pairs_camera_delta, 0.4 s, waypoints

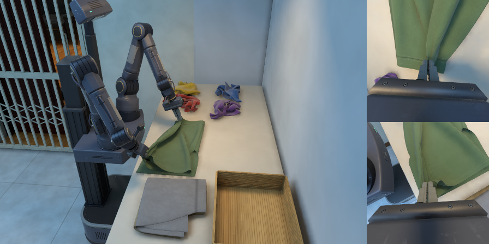R -187 155 1457, 31 42 85, 86 25 -43, 2. L -23 -24 1793, 38 84 38, -90 24 37, 3. Base. Camera 973, -1 -85 -52

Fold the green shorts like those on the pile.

R: position x=-8 y=+11 z=+3 rotation rx=+0.4 ry=-1.4 rz=-1.5 grip=+1 | L: position x=-5 y=+3 z=+6 rotation rx=+0.2 ry=+2.4 rz=-2.0 grip=-1
